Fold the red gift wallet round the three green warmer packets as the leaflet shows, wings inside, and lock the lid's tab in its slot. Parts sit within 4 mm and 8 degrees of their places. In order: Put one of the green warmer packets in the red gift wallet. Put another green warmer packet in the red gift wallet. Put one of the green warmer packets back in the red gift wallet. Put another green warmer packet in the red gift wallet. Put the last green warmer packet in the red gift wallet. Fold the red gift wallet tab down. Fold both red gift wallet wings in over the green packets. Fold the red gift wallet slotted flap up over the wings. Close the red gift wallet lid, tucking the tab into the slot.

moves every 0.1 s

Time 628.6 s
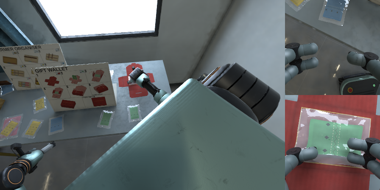C561 R487691391493587549594489533040t500471629i512528631m488528630e541629302 L382657266470582549586500551040t500529630i512472631m488472631e445630175

R501471495495500499500
R501472494494499499500
R501477495495500499500
R501488497
R500494499499500500500
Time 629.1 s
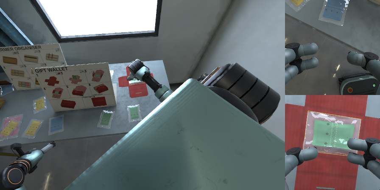C560 R487680389494590542594490534040t500471629i512528631m488528630e543628304 L382657266470582549586500551040t500529630i512472631m488472631e444630175

hold
R501499500
hold
hold
R501499500
hold
R501499500
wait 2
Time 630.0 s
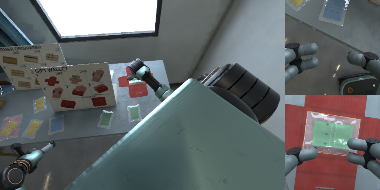C561 R487680389494591542593490534040t500471629i512528631m488528630e543628305 L382657266470582549586500551040t500529630i512472631m488472631e444630175

R502499489499499500500t500505500i500496500m500496500
R503500477498498500500i500495500m500495500
R504501464496497500500t500505500i500495500
R504501456495497500500t500503500i500495500m500495500
R504501451494496500500i500496500m500495500
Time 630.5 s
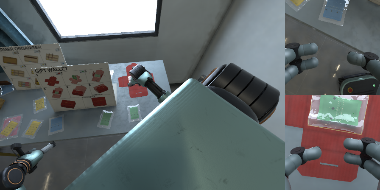C560 R489680374492593536592492539029t500476630i512522631m488523630e547630297 L382657266470582549586500551040t500529630i512472631m488472631e444630175

R505501449494496500500t500502500
R505501449494496500500t500503500i500498500
R505502448494496500500t500500499
R505502448494496499500t500504497i500495498m500496498
R505501449494496499500t500500499i500499500m500499500
